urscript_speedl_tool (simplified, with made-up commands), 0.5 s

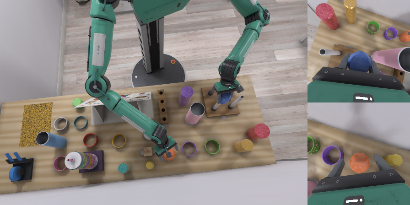R 43 1101 63, 29 86 -41, -82 0 -58, 94. L 345 979 345, 8 89 -46, -98 -2 -21, 53. Base. Camera 1975, -4 95 32, 100 4 0

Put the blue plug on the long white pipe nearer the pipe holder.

right: speedl(in_tool([-0.052, -0.002, 0.097, 0.00, 0.00, 0.00]), a=5)
right: rq_move(38)
left: speedl(in_tool([-0.025, 0.000, 0.047, 0.00, 0.00, 0.00]), a=5)
left: rq_move(155)
set_base([0.000, 0.000, 0.000])
